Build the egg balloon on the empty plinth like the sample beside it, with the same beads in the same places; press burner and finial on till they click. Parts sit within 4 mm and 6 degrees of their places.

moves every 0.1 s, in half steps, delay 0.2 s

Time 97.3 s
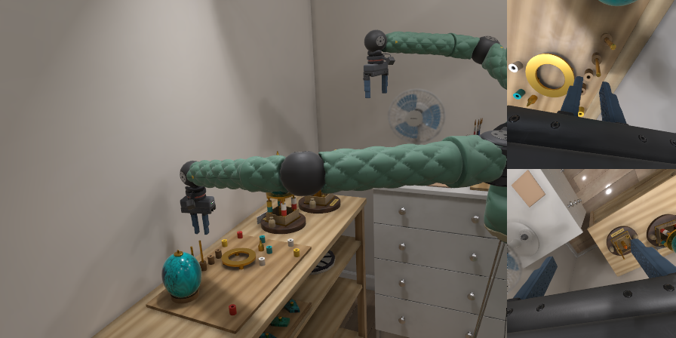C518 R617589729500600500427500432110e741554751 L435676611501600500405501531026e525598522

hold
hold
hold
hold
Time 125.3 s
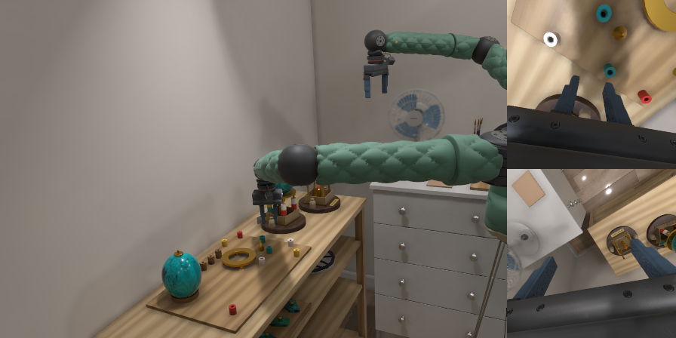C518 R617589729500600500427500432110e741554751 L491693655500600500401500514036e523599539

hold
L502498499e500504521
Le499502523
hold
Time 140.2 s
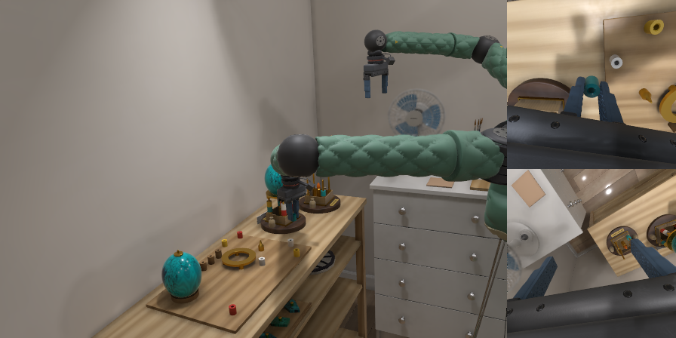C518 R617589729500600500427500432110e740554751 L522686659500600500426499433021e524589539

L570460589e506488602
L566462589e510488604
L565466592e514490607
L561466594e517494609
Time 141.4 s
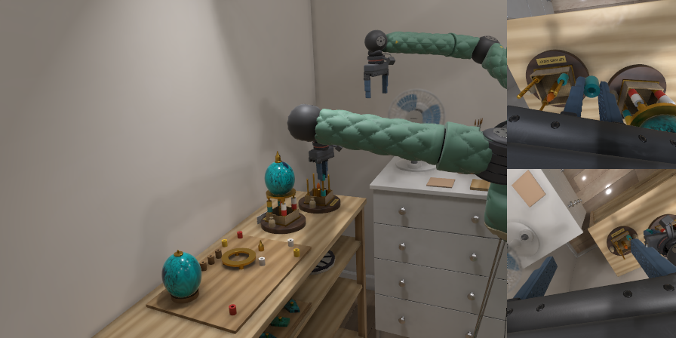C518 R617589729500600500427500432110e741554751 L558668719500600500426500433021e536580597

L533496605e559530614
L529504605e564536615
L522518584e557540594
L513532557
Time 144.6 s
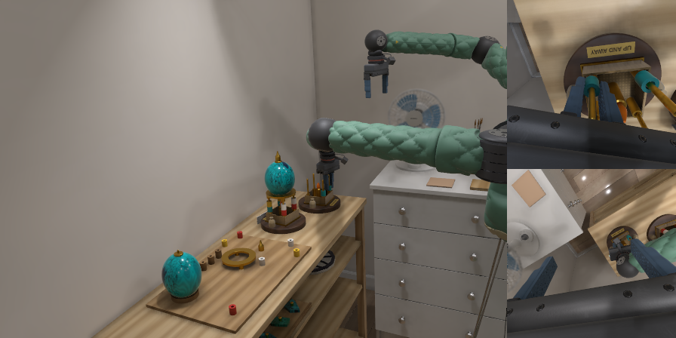C518 R618589729500600500427500432110e740554751 L566695749500600500426500433021e552600627

L500498496500500500515
hold
hold
hold
L501492497
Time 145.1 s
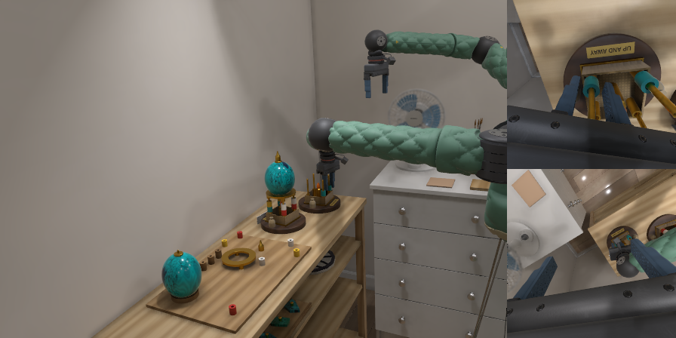C518 R618589730500600500427500432110e740554751 L566695748500600500426500433036e552600627

L501472497
L501448497e510488513
L501420497e509472511
L500402496e505464502
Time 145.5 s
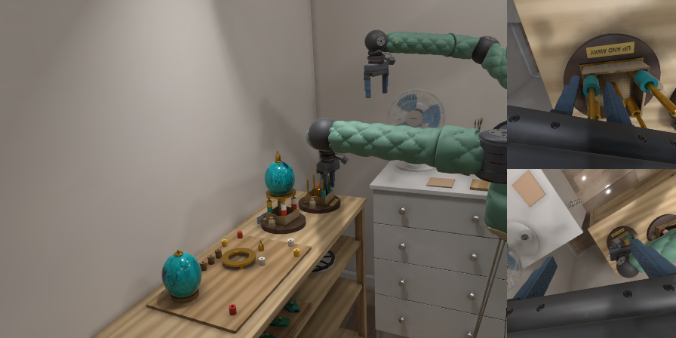C518 R618589730500600500427500432110e740554751 L566690748500600500426500433036e552597627

L493408479e496466489
L486426458
L471446427
L462464407
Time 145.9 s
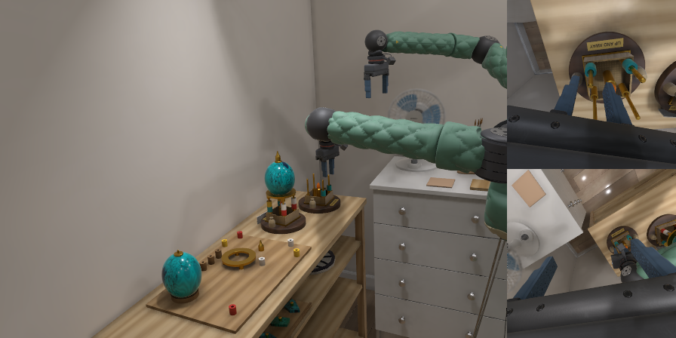C518 R618589730500600500427500432110e740554751 L564673745499600500426500433036e549586621

L455478395e454490421
L457486394e458492420
L456490392e460496415
L455494390e461504414
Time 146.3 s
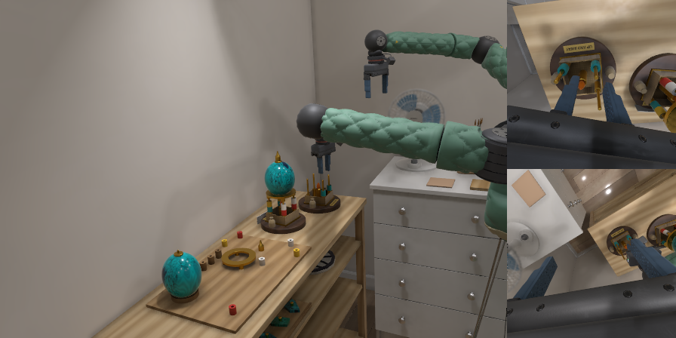C518 R617589729500600500427500432110e740553751 L556668725499600500426500433036e538581602

L455496390e466502414
L454500393
L451500392
L451502392e475514411
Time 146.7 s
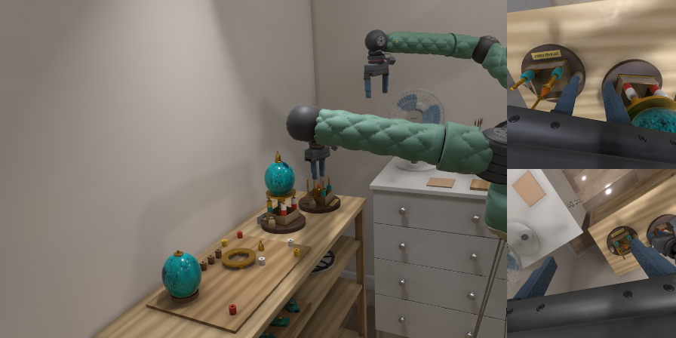C518 R618589729500600500427500432110e741554751 L548668706499600500426500433036e530579581

L453504391e480510410
L455504395e485512415
L454506397e486518414
L452506397e490520412
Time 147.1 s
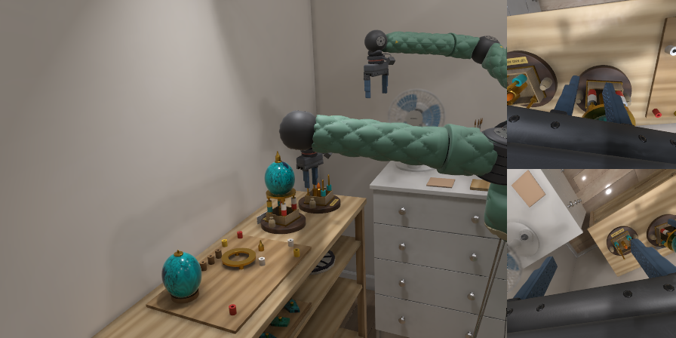C518 R617589729500600500427500432110e741554751 L538669684500600500426500433036e526580559

L452508394e493520410
L452508394e498518414
L452510397e501518415
L453510398e504518417
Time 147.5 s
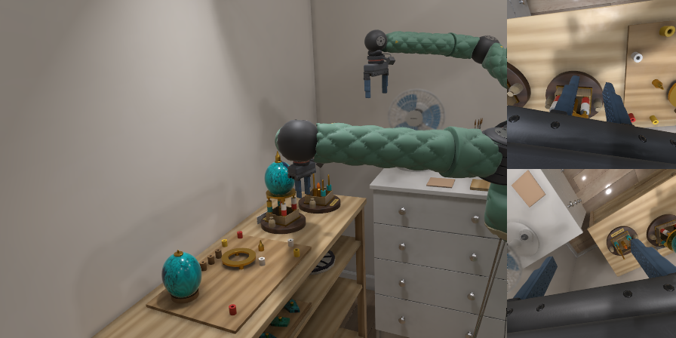C518 R617589729500600500427500432110e741554751 L527671660500600500426500433036e525583537

L453510398
L452512397
L453512398
L452514397e515522425
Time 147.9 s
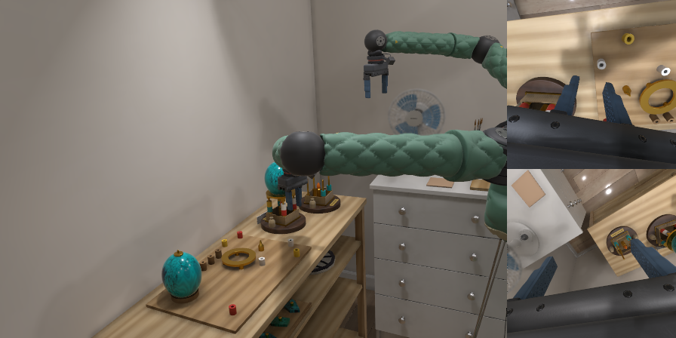C518 R617589729500600500427500432110e740554751 L516674639500600500426500433036e527587516

L451512399e518518426
L450512397e520522429
L453516398e523524430
L452518401e523522439
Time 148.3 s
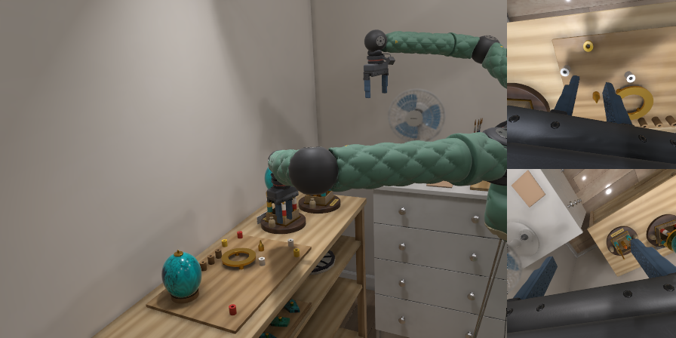C518 R617589729500600500427500432110e741553751 L506677618500600500426500433036e531592497

L449518400
L449516400
L450518402
L450520402
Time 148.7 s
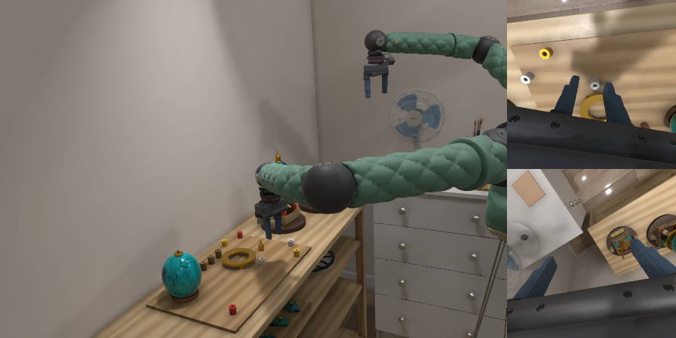C518 R617589729500600500427500432110e741554751 L496681600500600500426500433036e538598481

L449522400e523514460
L449522400
L449522405
L448524403
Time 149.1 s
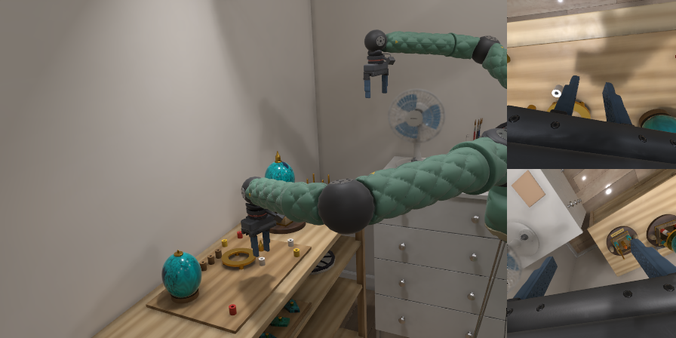C518 R617588729500600500427500432110e741554751 L484687578500600500426500433036e545602469

L447524404
L449526405
L448528407
L450530411
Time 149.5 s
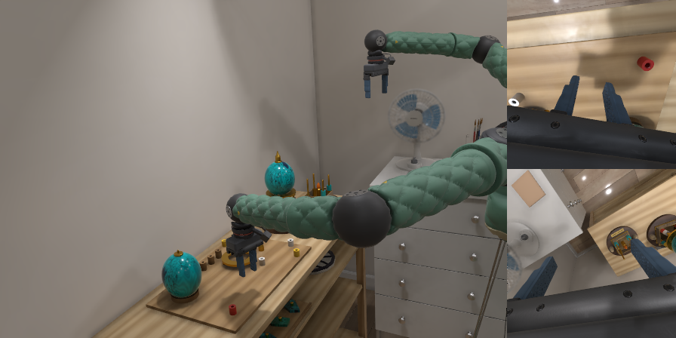C518 R617589729500600500427500432110e741554751 L474692560500600500426500433036e550606461

L461526430
L475522450
L488510475
L497502490
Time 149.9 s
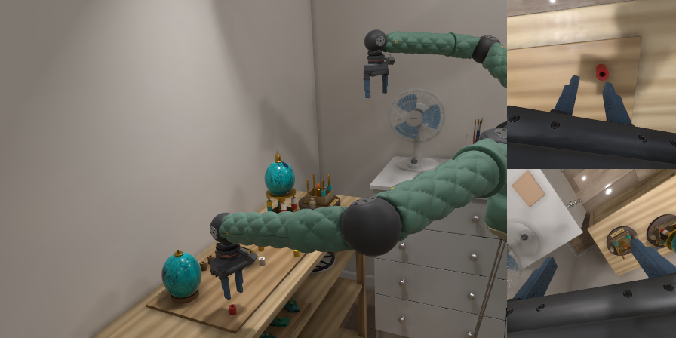C518 R617589729500600500427500432110e741554751 L465698544500600500426500433036e553607458

hold
hold
hold
hold
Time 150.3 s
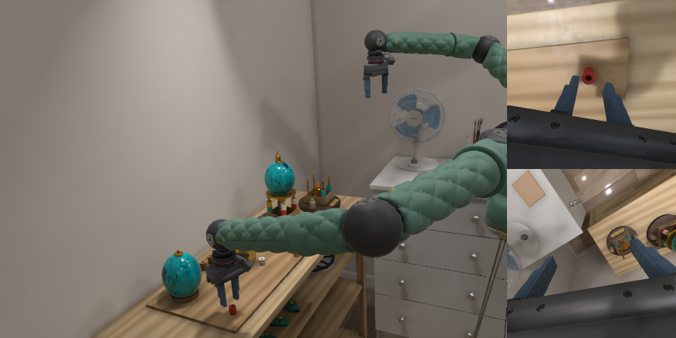C518 R617589729500600500427500432110e741554751 L463700542500600500426500433036e553607458

L505494502
L506494503
hold
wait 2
L504508500
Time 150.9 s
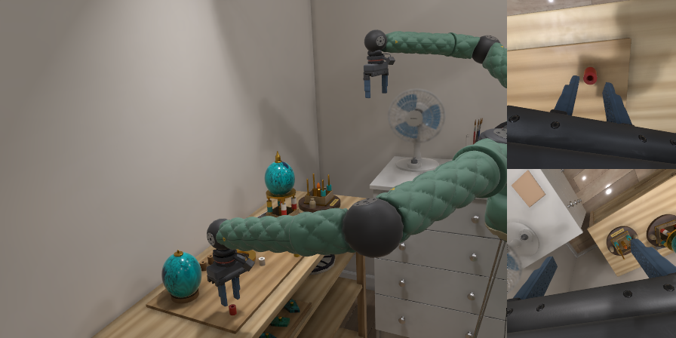C518 R617589729500600500427500432110e741554751 L464699542500600500426500433036e553607458

L505520502499500498500
L505528502
L504526503
L504522500
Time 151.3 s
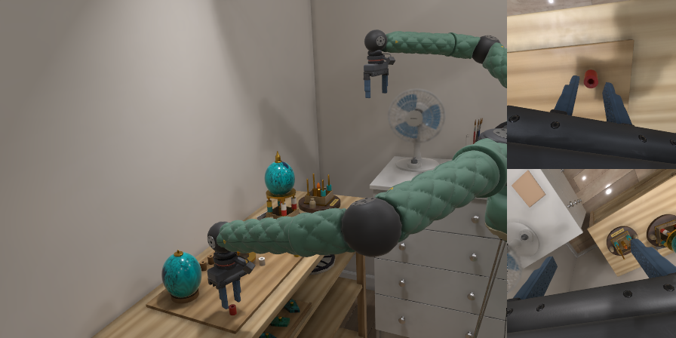C518 R617589729500600500427500432110e741554751 L464704543501600499426500433036e551607460

L503516498
hold
L503498501
L503496501
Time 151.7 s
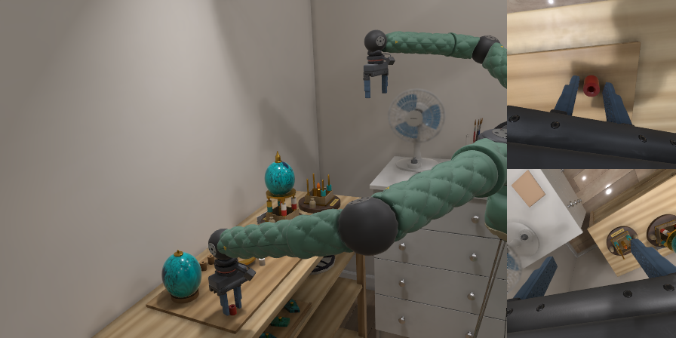C518 R617589729500600500427500432110e741554751 L464708542501600499426500433036e551608461

hold
L502496499500500500481
hold
hold
L504496500
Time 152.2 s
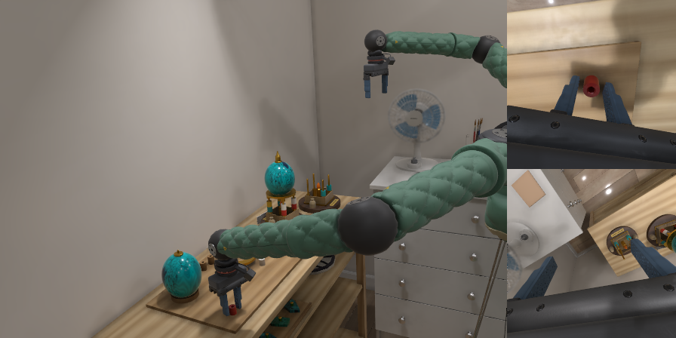C518 R617589729500600500427500432110e741554751 L464708542501600500426500433021e551607461

L505492502
L508476507501500502494
L515456519
L532440542
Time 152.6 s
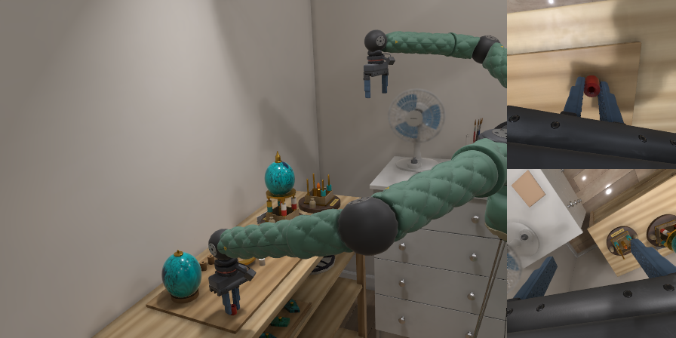C518 R617589729500600500427500432110e741554751 L465706543500600500426500433021e551608460

L547436563
L555436579
L558442584
L558448587
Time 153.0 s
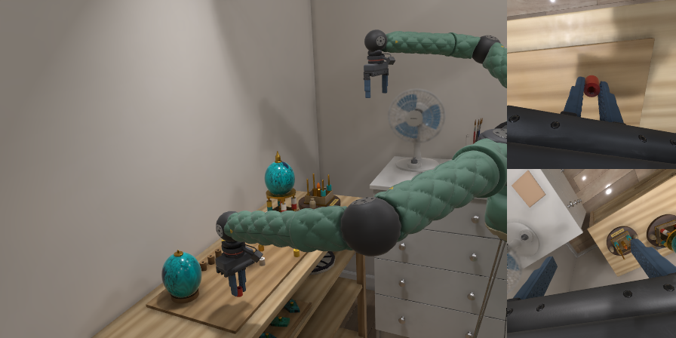C518 R617589729500600500427500432110e741554751 L473695555500600500426500433021e551607460

L558450591
Re484502500 L558454591e464478550
L555456591
L554454593
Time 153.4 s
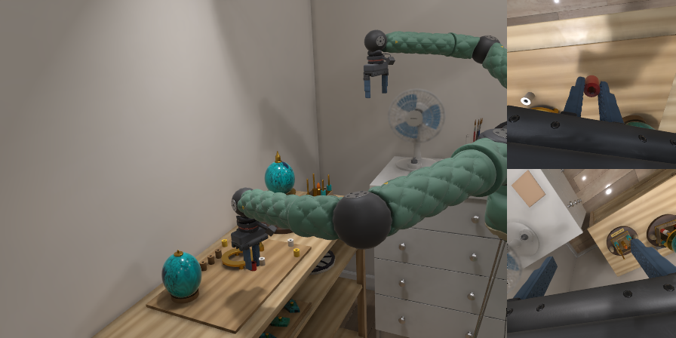C518 R617589729500600500427500432110e741554751 L485684575500600500426500433021e547604466

L555460595
L555462595
L555464600
L552466597e458470585
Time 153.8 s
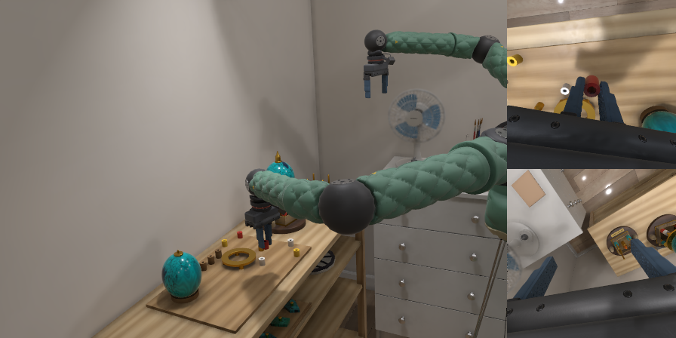C518 R617589729500600500427500432110e741554751 L494677592500600500426500433021e541600476

L552466602e458468590
L550466598e462470592
L552470602e462474601
L549472601e466478599
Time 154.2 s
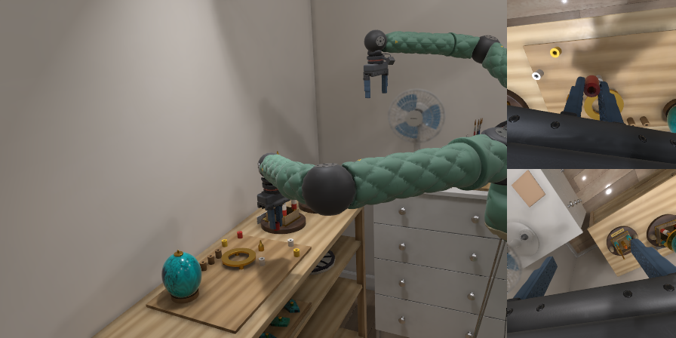C518 R617589729500600500427500432110e741554751 L505671613500600500426500433021e533594491

L547472602e469474604
L547474604e472472610
L547478604
L547478604
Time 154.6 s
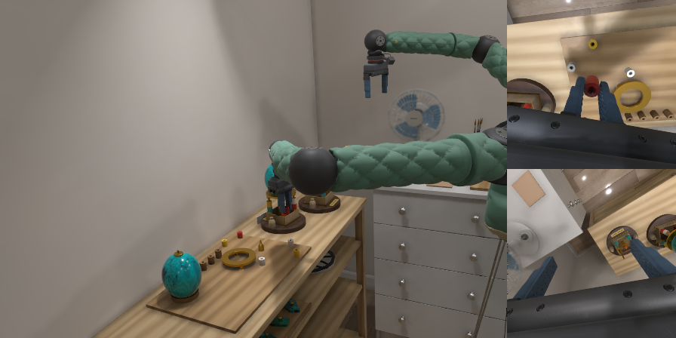C518 R617589729500600500427500432110e741554751 L514667634500600500426500433021e528589510

L544480604e484484614
L545480605e488482619
L542482605e493486619
L544486608e497492625
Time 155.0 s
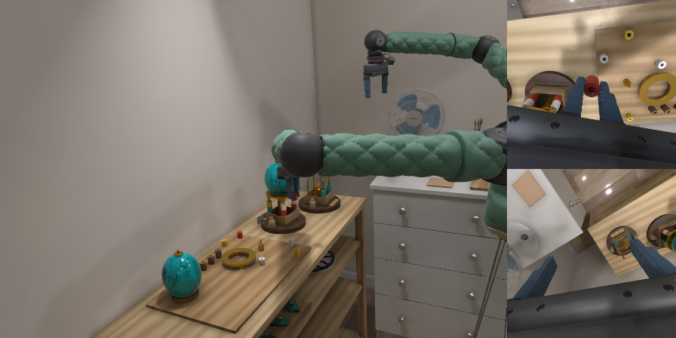C518 R617589729500600500427500432110e740554751 L523663658500600500426500433021e525585530

L540488606e501496621
L540488608e507496627
L538488609e512496624
L538492609e516502628
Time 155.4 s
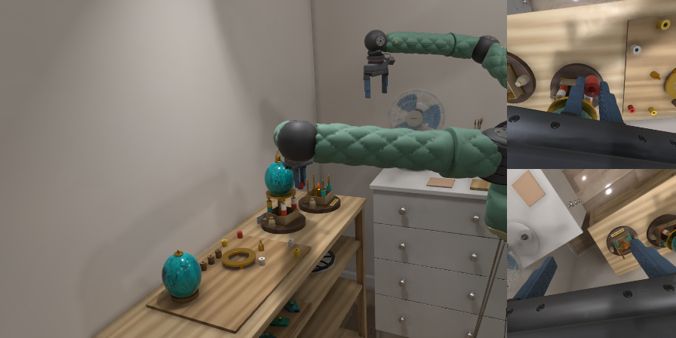C518 R617589729500600500427500432110e740554751 L531661681500600500426500433021e525582553

L536494606e520508622
L535498609e525512623
L534498610e531516625
L533500608e535520620
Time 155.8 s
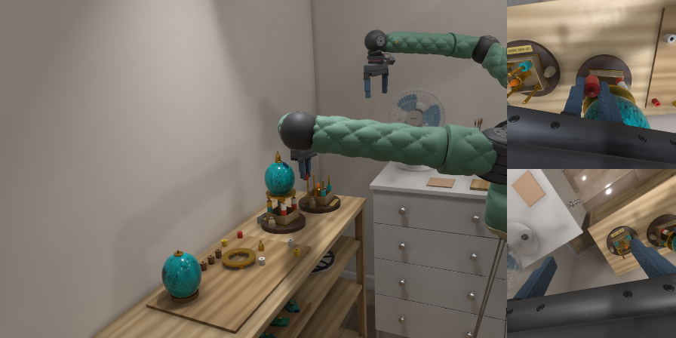C518 R617589729500600500427500432110e741553751 L537660701500600499426500433021e529581576

L530504607e541522624
L528508608e547526621
L527508606e551534620
L525512607e558538621
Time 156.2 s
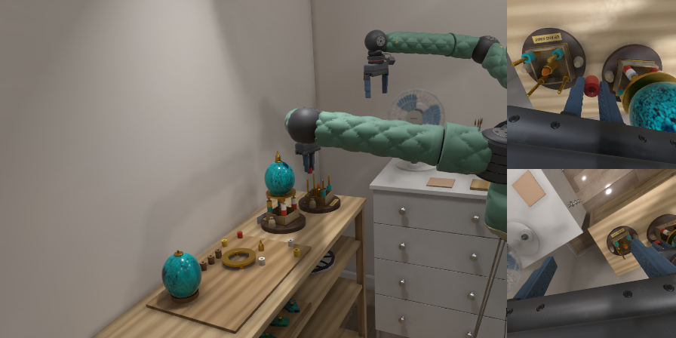C518 R617589730500600500427500432110e741554751 L544662726500600499426500433021e536583598

L523518606e565544622
L520524606e572548618
L516532594e575554614
L511534569e565550592
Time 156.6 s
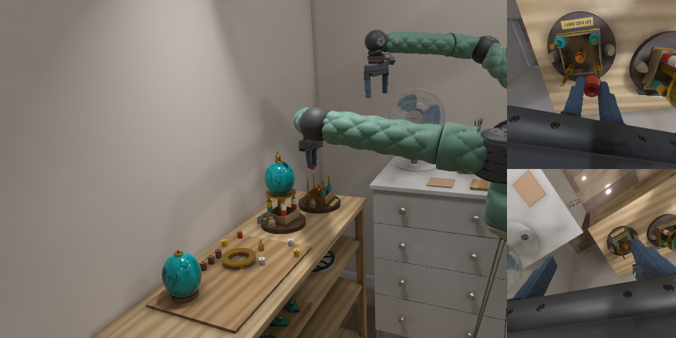C518 R618589730500600500427500432110e741553751 L548666746501600499426500433021e548589620

L505532543
L500518516
hold
hold
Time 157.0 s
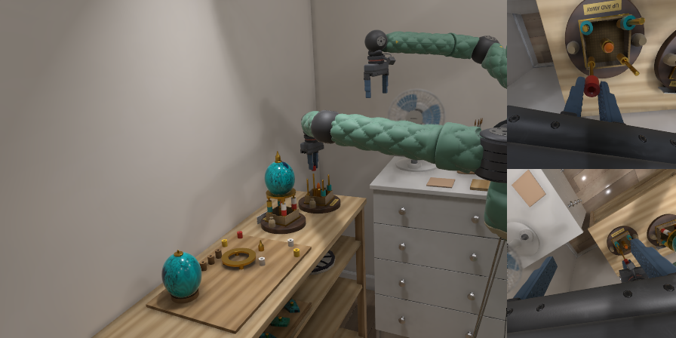C518 R618589730500600500427500432110e740553751 L550673758500600500426500433021e555594631

hold
hold
hold
L498498497
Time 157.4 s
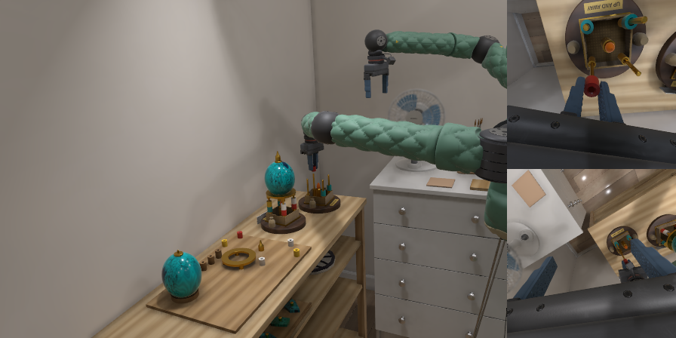C518 R618589729500600500427500432110e741553751 L550673757500600500426500433021e555594631

L497498495
hold
hold
hold
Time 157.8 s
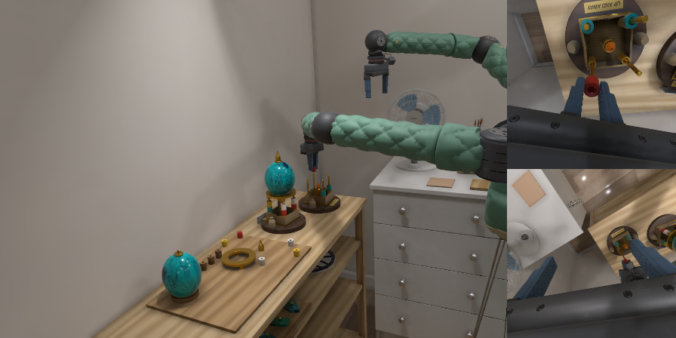C518 R618589730500600500427500432110e741553751 L550673757500600500426500433021e555595631

hold
L500502496
L500510496
L500516496
L501520497
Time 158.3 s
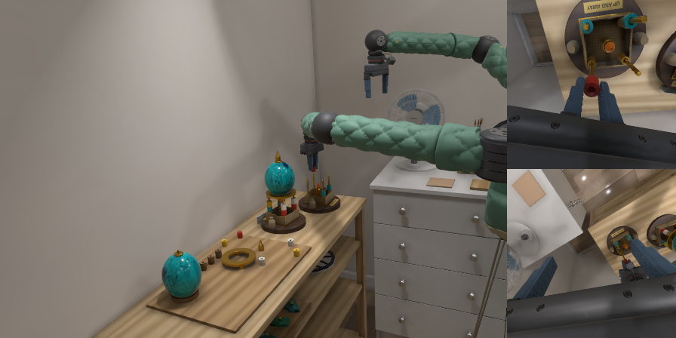C518 R618589730500600500427500432110e741553751 L550674757500600500426500433021e555595631

L498530497
L500542496
L500550496
L501550497e521544525
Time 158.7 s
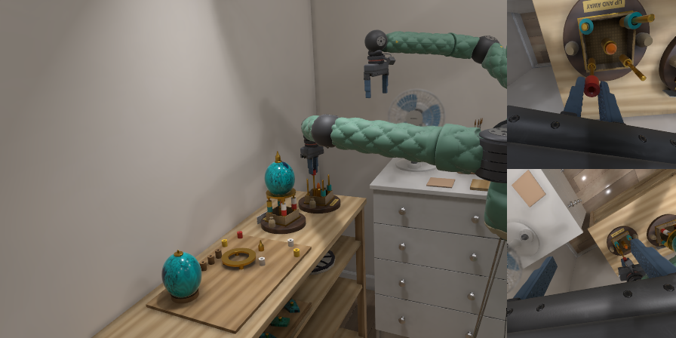C518 R618589730500600500427500432110e741553751 L549679757500600500426500433021e555599632

L501548497e524542526
L501546497e523544521
L500532496e522538522
L500518496
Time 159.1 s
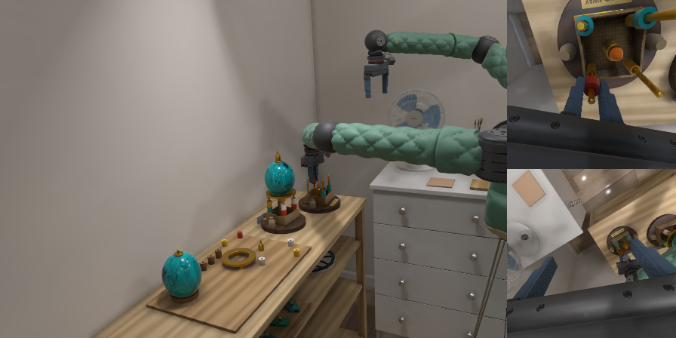C518 R618589730500600500427500432110e741553751 L549692757500600500426500433021e556605633

hold
hold
L501496497
hold
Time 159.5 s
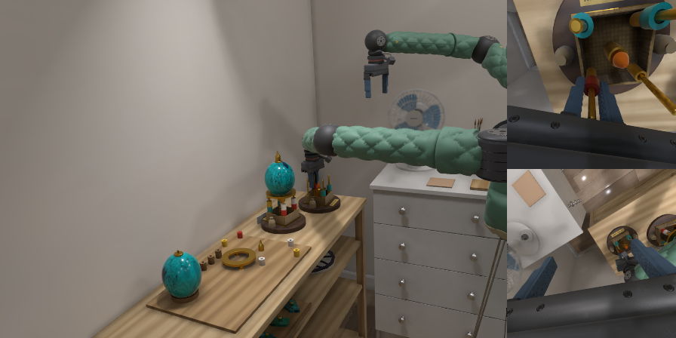C518 R618589730500600500427500432110e741553751 L549694757500600500426500433021e557606633

L501498497500500500515
hold
hold
hold
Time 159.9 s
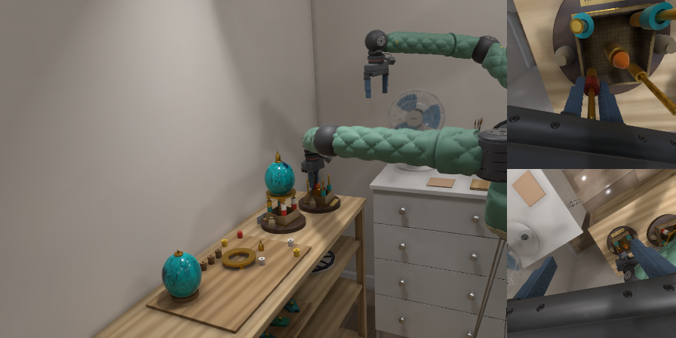C518 R618589730500600500427500432110e741553751 L549694757500600500426500433023e557606633

L500492496
L500472496
L501448497
L501422497
